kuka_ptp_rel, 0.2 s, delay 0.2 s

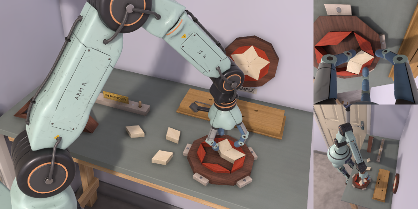R joints 24 18 110 11 34 -19, 439 -193 924, 17 -3 -98, 96 -22 18, 55, tips 0 -35 147, 30 18 147, -31 18 147. Torso joints 235. Base. Camera -283 -524 1621, 62 51 -59, 64 -77 1

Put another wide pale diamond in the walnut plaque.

PTP_REL {A1 -0.14, A2 -1.41, A3 -0.34, A4 -0.53, A5 1.69, A6 0.75}
GRIP(62.7)
SET_thumb({thumb_x 0.0, thumb_y -4.8, thumb_z 0.0})
SET_index({index_x 4.5, index_y 2.6, index_z 0.1})
SET_middle({middle_x -2.9, middle_y 2.0, middle_z 0.1})
